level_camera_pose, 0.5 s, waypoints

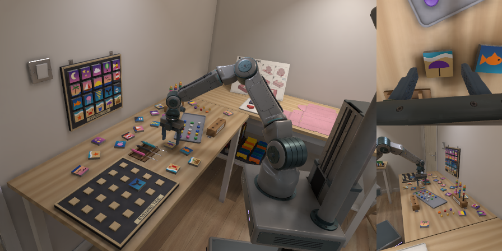R -24 696 1096, 0 100 0, 89 1 -47, 70. Base. Camera 1536, 5 48 87, 100 -9 0
R494674524500600500589501453070 B500500500

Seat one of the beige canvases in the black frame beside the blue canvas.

R494680525
